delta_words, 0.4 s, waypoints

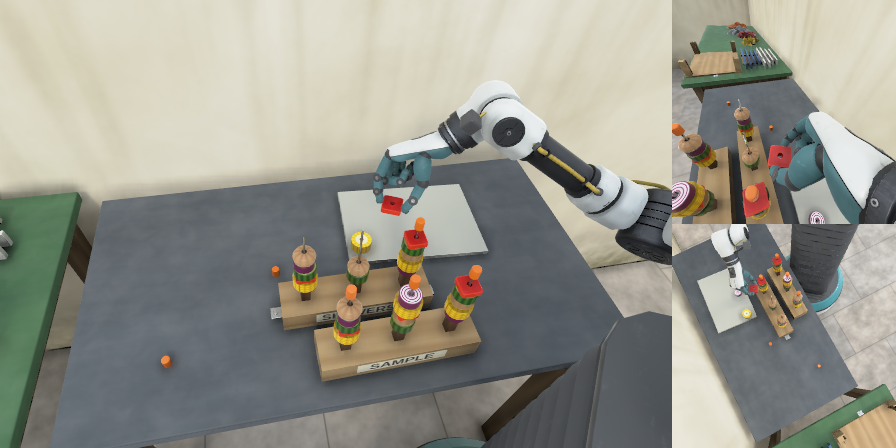R 120 552 526, -23 85 -46, -89 1 46, 19, tips 16 22 124, 15 69 125, 7 44 66, -10 42 59, -22 40 54. Base. Camera 791, 3 76 65, 100 -4 0

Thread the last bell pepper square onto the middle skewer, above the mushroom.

R left 37 up 22 near 41 ccw 18 close 15t500505499i501496499m500500501r500500501l501500501
